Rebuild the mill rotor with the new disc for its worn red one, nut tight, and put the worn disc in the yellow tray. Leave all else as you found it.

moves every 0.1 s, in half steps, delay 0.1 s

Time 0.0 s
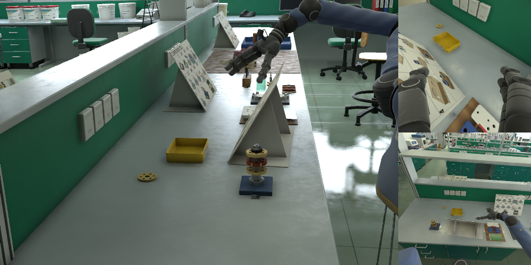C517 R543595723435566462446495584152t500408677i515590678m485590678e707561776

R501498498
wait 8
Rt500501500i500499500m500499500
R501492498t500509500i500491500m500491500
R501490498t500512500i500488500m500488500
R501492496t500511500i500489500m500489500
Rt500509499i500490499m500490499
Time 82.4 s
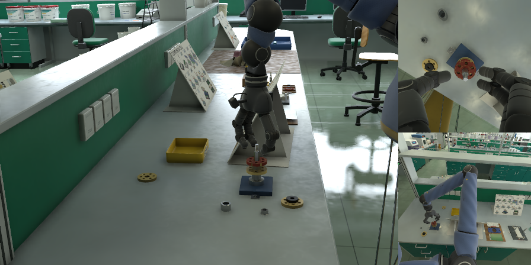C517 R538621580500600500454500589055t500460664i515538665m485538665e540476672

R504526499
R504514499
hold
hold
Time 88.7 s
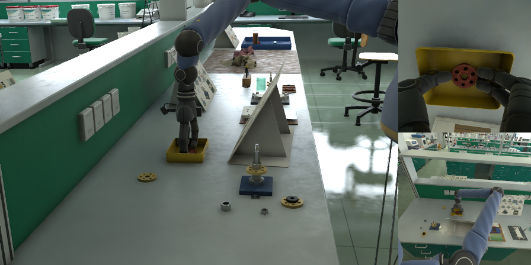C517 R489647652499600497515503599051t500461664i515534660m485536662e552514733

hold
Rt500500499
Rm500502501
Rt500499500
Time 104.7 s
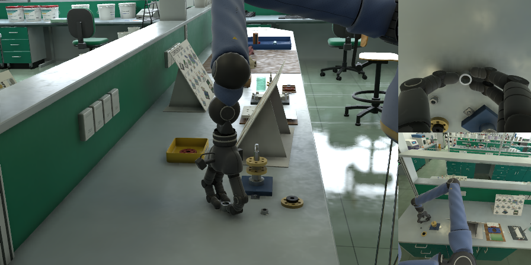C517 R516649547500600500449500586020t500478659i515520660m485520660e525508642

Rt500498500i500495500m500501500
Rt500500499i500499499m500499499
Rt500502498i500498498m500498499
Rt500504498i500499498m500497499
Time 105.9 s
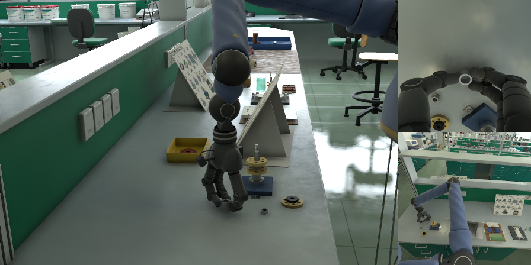C517 R516646547500600500449500586016t500479658i515517660m485518660e525507642

R504420499
R506408502i500496498
R509404511t500504498m500496498e523438521
R518406522502502501500
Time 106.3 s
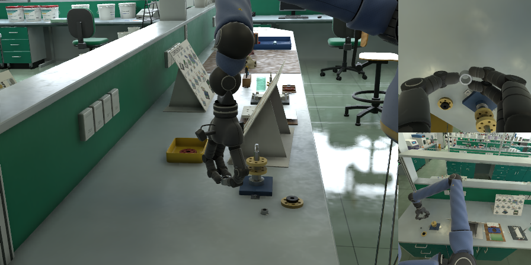C517 R516628548500600500449500586016t500479658i515517661m485518660e528496646

R530414538
R542434556
R550454569501502498500i500495497
R554478577501504498500
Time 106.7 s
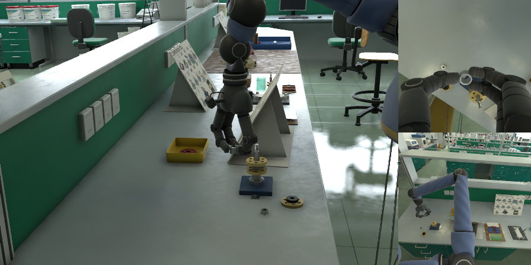C517 R523612557499600500450500587015t500479658i515517661m485518660e534484656

R557492582501504498500
R558500580502504499500e513496575
R552502572e512500564
R538514547502502499500e504508543
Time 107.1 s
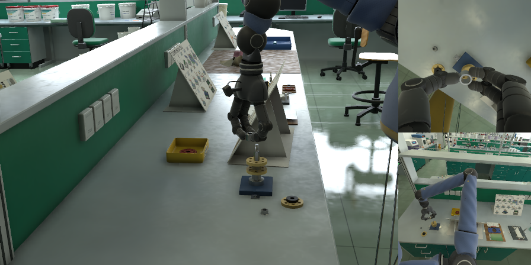C517 R535610575499600500453500588015t500479658i515517660m485518660e537481674

R522524525e496518522
R510520509501502498500e495516509
hold
hold
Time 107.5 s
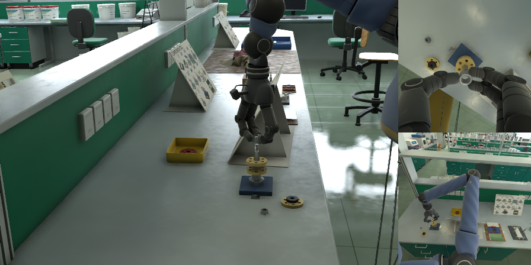C517 R539614580500600500454500589015t500479658i515517660m485518660e538483679

hold
hold
hold
hold
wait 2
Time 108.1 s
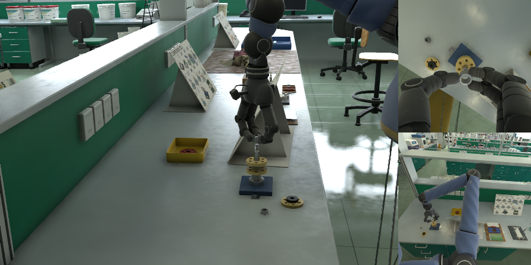C517 R539614580500600500454500589015t500479658i515517660m485518660e538483680

hold
R501498496
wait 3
R502506499507500504500
R502514499511500505500
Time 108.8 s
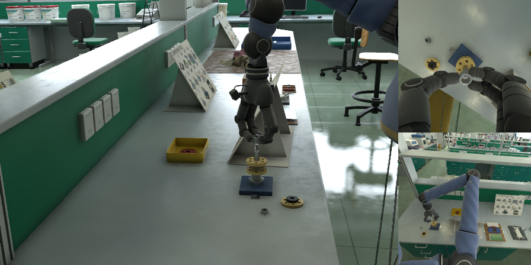C517 R539614580500600500454500589015t500479658i515517660m485518660e538483679

R501524496509500505500
R502530499
R502528501
R502518501
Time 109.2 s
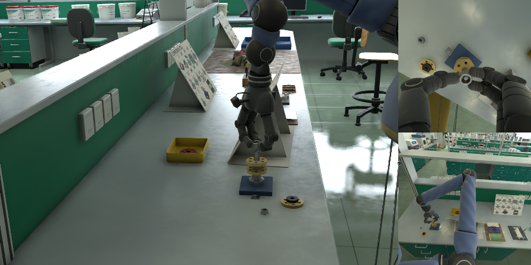C517 R539620580497600506454494589015t500479658i515517660m485518660e535484672

R502508499t500503499m500495498
hold
R503500497
hold
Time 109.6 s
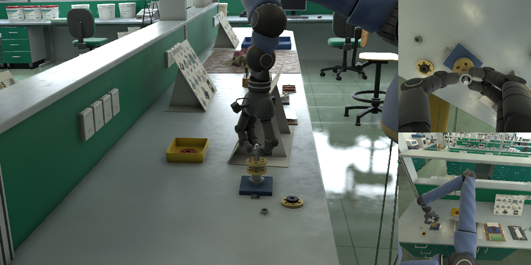C517 R539623580497600506454494589015t500479658i515517660m485517660e534486672

R502500499
R501512498
R501524498
R501522498
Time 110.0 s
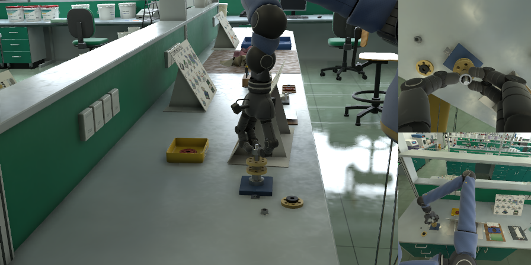C517 R539624580497600505454494589015t500479658i515517660m485517660e534487671

R501514498t500502499i500496498m500497498
R503506497t500501500i500499500m500499500
Rt500499500i500501500m500501500
Rt500498500i500502500m500502500
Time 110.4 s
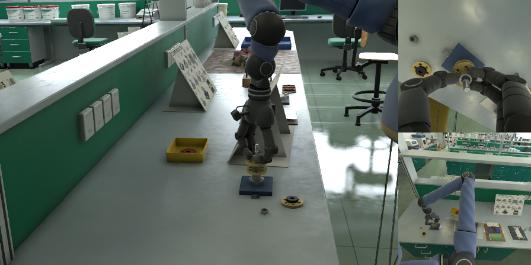C517 R539628580497600505454494589016t500479658i515517660m485518660e533490671

Rt500496500i500504500m500504500
Rt500495500i500505500m500505500
Rt500497500
hold
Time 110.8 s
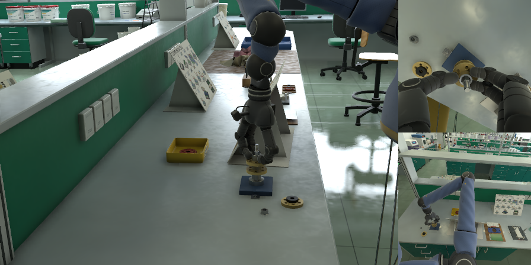C517 R539628580497600505454494589023t500475658i515520660m485521660e533490671

hold
hold
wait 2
R502472499
R502446499e518464516
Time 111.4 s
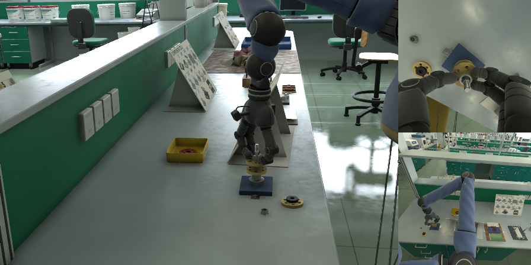C517 R539627580497600506454494589027t500474658i515523660m485523660e533490671

R502432499i500501500e522458517
R506436495t500498500i500504500m500504500e521462515
R513446485501498498500t500489501i500513501m500512501e514472502
R524460468499496498500t500488504i500514505m500514505e508478486
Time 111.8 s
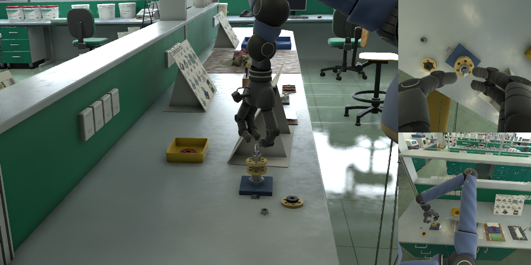C517 R539614580497600505454494589029t500473658i515525660m485525660e537482673

R542476444499494498500t500490504
R560494426499490498500
R566508417497490497500i500502501
R563520421495490496500
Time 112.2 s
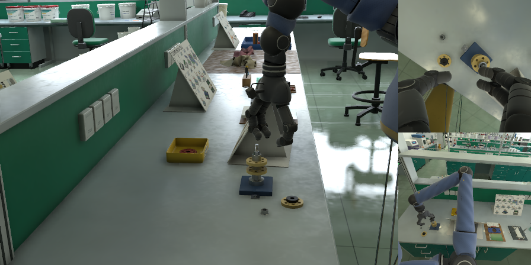C517 R549611567498600504449496586053t500462662i515537665m485537665e537478664

R553546434496492499500e479534431
R542572450496494499500e475550436
R526588470496494499500e472566454
R512592487t500500501e471570473
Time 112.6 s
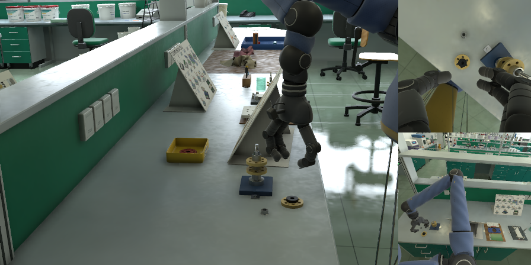C517 R558620555499600502445498583054t500461662i515538665m485538665e533485647

R506576495
R502552499498500499500t500499501
R502524501
hold
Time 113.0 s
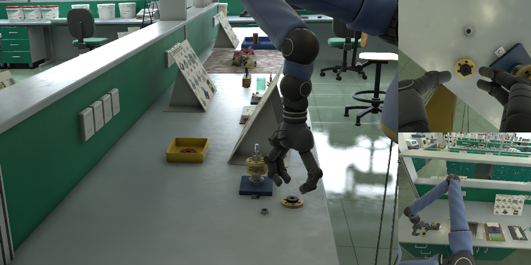C517 R560637553500600501443500582054t500461664i515538665m485538665e528497642

R502498499
hold
hold
hold
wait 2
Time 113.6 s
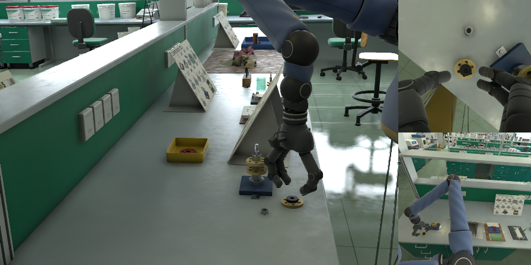C517 R560638553500600500443500582055t500461664i515538665m485538665e528498642

R500524500
R498546499
R498546499
R499532498
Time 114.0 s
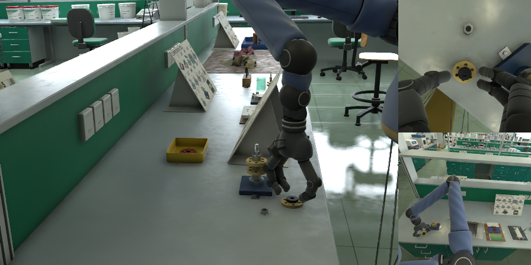C517 R559644553500600500443500582055t500461664i515538665m485538665e527502641

R502518499
R504506499
Rt500502498i500496495m500496495
Rt500505495i500495495m500495495
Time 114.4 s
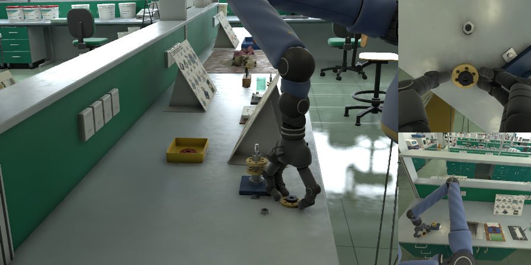C517 R559647553500600500443500582054t500461663i515538665m485538665e526506640

R502500499
Rt500501499i500496498m500501500
Rt500497504i500494500
Rt500498504i500498500m500499500
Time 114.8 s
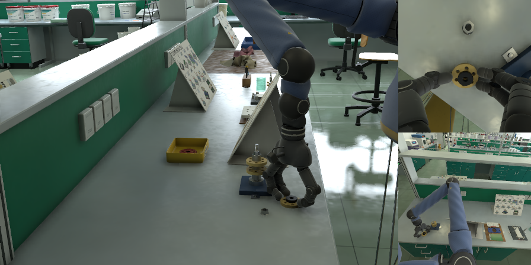C517 R559648553500600500443500582047t500464660i515533660m485534661e525506640

Rt500502502i500498499m500498499
Rt500504500m500497499
Rt500505497i500498499m500497499
Rt500505496i500496499m500497499
Rt500505496m500496498
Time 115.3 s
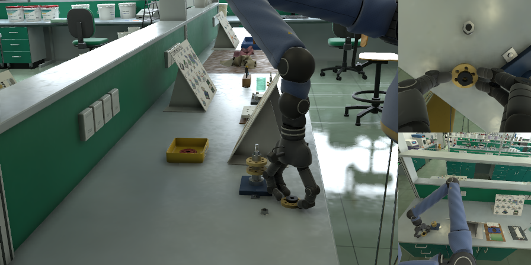C517 R559648553500600500443500582047t500463662i515533661m485534661e525506640

hold
Rt500505498i500495499
R502496499
R502478499
R502454499e509466511
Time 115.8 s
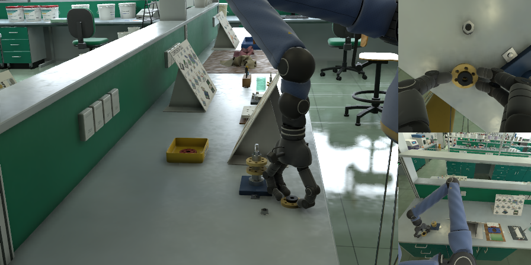C517 R559648553500600500443500582047t500464660i515532661m485534660e526506640

R502432499e516448515
R503416497e518442522
R502402501e524434532
R495394509
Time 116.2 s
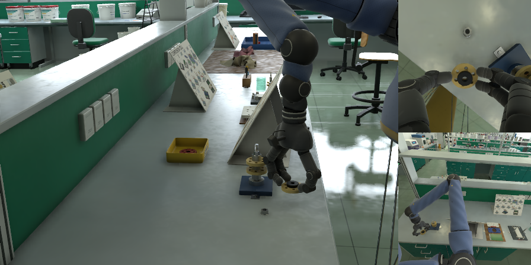C517 R559635553500600500443500582047t500464660i515532661m485533660e529495643

R482402526502502501500
R467414542500506500500
R451444560501508498500
R440470574501510498500e515488596
